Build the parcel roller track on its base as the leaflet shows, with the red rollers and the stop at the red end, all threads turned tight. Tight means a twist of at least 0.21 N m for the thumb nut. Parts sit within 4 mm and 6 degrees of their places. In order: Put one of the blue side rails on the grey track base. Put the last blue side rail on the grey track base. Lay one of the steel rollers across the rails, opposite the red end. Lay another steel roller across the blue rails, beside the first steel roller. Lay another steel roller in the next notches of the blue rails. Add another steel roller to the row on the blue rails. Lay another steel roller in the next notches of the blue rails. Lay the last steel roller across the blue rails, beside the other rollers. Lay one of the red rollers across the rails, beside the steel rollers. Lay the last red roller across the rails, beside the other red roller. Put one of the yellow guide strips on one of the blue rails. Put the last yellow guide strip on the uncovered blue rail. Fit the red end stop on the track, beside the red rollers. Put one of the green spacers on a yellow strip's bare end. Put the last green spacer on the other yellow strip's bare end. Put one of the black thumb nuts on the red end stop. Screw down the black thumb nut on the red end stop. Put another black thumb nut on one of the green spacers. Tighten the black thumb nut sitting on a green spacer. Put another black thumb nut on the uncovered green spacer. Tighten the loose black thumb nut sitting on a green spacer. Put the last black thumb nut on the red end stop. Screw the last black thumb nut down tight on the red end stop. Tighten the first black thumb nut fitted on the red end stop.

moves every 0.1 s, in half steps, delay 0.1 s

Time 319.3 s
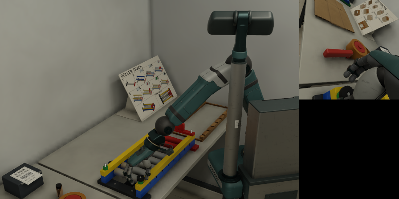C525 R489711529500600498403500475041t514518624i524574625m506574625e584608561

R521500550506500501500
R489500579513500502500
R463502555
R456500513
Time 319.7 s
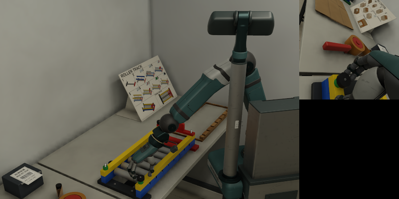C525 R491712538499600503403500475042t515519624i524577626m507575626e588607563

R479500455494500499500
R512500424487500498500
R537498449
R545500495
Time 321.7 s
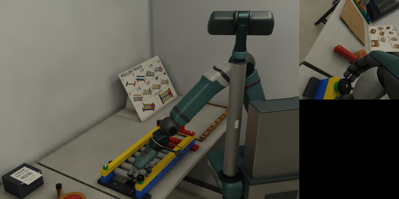C525 R490712534484596522419500442040t515519624i524574625m506574625e587607562

hold
Rt500505500i500495500m500495500
hold
Ri500495500m500495500
Rt500504500i500495500m500495500
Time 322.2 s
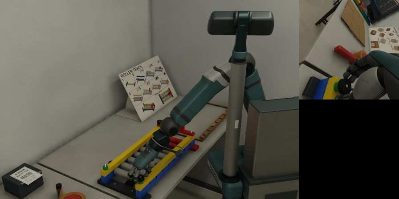C525 R490712534483596522419500441033t515522624i524571625m506571625e588607562

Ri500495500m500495500
Rt500504500i500497500m500495500
Rt500504500i500500499m500500499
Rt500506499i500496499m500497499
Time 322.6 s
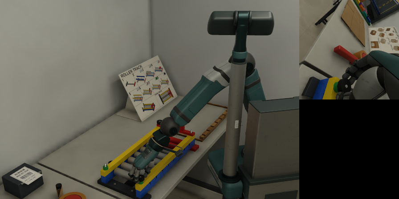C525 R490712534484596522419500441026t515526625i524568625m506567626e588607562

Rt501517495i499490497m500491496
Rt502527490i498484495m499485494
R502500501498502499500t503528489i498483495m499484494
R500500500492512494500t503528489i497483495m499484494
R499500502485522491500
R498500504481528489500t505528489
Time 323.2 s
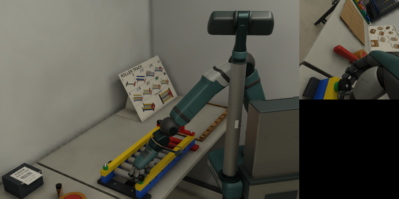C525 R490712534486597520417500444022t514528624i524566625m506565625e587607562

R497500505481530489500i498484495
R497500505480532491500
R499500506479532492500
R499500506479532492500t510530489
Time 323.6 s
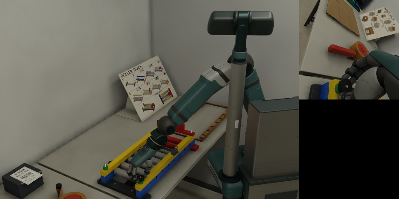C525 R490712533497600507407499464022t511528624i524564625m506565625e586608562

R499500506478532494500
R501500507479532497500
R501502507479530497500t512530489
R501502507479530497500
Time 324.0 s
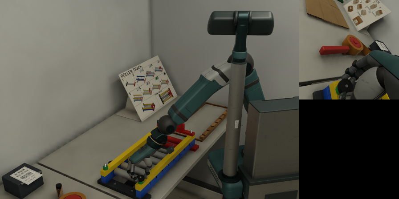C525 R490712534500600492401499487021t510528624i524564625m506565625e587607562

R501502507477532498500
R504502506476532500500t513529488
R504502506477530502500
R504504506476530504500
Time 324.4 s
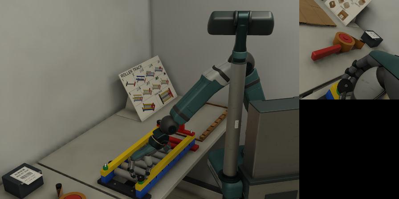C525 R490712534497597475400500509021t510529624i525564626m506566625e588607563

R504504506476528504500t515529489i497484494
R502502505485518504500
hold
hold
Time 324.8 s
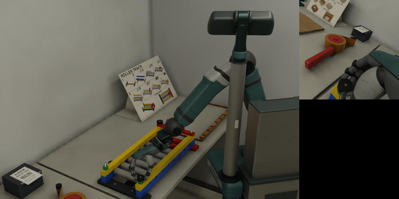C525 R490712534489592462403499526021t510529623i525565626m506566625e589606564

R500502500504496497500t512522493i497487496m499487496
R498500499511490496500t505508499i499496499m500495499
R498500499517482497500t500499500i500501500m500501500
R499500497520478496500t500497500i500503500m500503500
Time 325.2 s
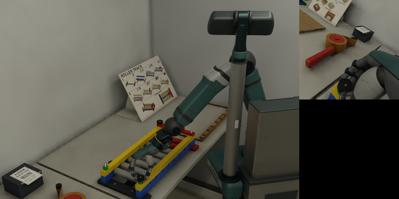C525 R490712534492593465402500522022t510528623i525565626m506566625e589607564

R499500497521476497500t500495500i500505500m500505500
R499500497521474499500t502492500i499509499m500508500
R498498495522472501500t503494501i499507499m500506500
R500498496522472501500t504497501i499503500m500502500
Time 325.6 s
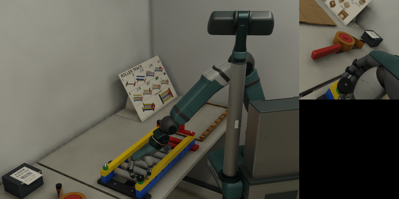C525 R490712534499598480400500504032t511523624i525571626m506571625e587607563

R500498496520472500500
R500500496519472502500
R500500496520472505500
R502500496520472505500
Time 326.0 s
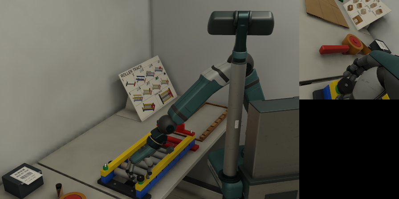C525 R490712534501600495402500482038t514520625i524574626m506574625e586607562

R502498496519472507500
R502498496519472507500
R502500496518472509500
R502502496518472509500
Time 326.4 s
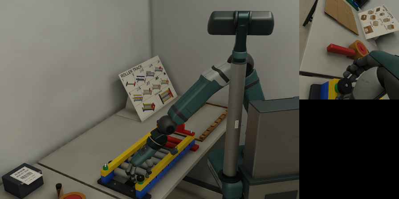C525 R490712534496599510408500461038t515520625i524574626m506573625e586607562

R504500495517474510500
R504500495515476511500
R503500499510484507500
hold
